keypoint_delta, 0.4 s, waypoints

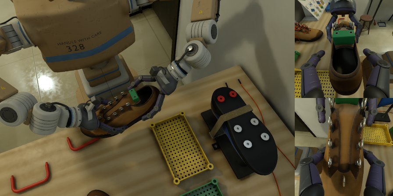R -134 651 290, 67 67 32, 42 0 -91, 78, tips 0 -47 146, 0 48 147. L -64 616 320, -76 54 -35, -42 -1 91, 103, tips 0 60 146, 0 -60 147. Base. Camera 794, -5 88 48, 100 5 0

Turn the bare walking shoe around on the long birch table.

R500499501508499486495499514t500530495i500453487 L590443553504508480519512498t500500500i500501500 B500500500
